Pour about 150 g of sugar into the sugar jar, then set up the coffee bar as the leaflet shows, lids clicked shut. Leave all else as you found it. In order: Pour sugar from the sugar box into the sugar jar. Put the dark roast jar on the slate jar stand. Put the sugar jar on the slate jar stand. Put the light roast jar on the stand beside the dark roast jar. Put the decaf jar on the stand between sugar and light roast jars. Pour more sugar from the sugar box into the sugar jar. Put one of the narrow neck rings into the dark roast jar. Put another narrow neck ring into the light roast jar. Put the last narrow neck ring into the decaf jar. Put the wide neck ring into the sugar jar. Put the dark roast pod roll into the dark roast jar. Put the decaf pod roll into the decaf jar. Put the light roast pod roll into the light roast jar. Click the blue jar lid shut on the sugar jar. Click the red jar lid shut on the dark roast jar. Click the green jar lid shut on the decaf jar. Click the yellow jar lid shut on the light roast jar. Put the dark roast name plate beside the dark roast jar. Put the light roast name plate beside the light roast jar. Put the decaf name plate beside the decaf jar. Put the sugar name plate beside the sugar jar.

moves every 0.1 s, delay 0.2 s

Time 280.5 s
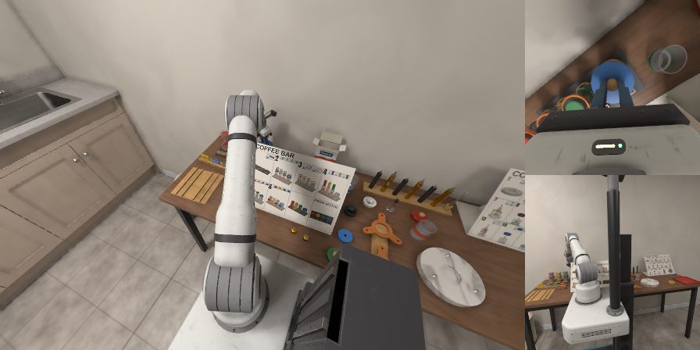C547 R506660459521597515559500419020e490566365 E434547

hold
R501511500
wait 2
R501507500
R501502500
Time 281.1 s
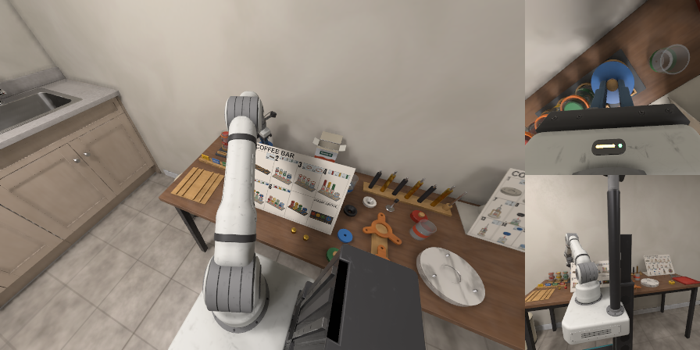C547 R506661460522596516559500419020e490566366 E434547

R501497500
R501494500
R500493500
hold
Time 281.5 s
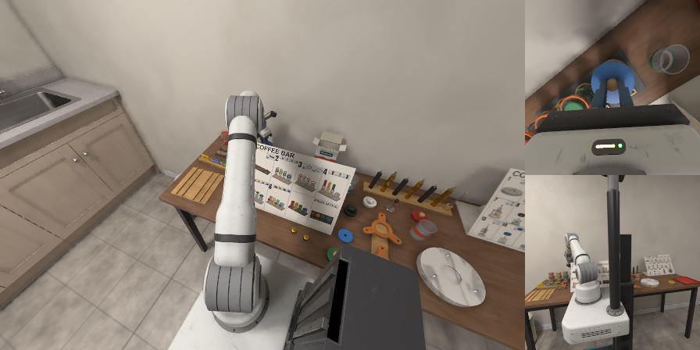C547 R506661459521597516559500419020e490566365 E434547

R500497500500500500500
hold
hold
R499501500
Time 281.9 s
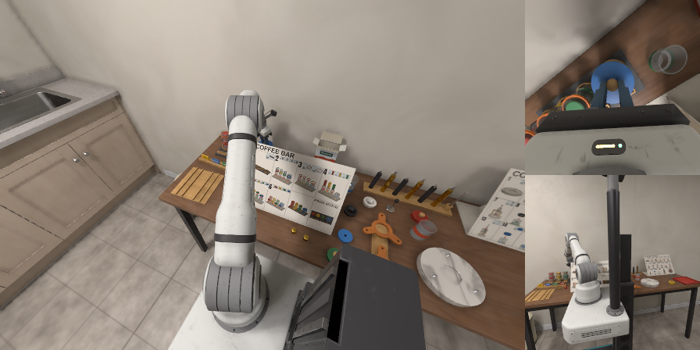C547 R506659459521597515559500419020e490566365 E434547

R499504500500500500512
R500504499
hold
hold
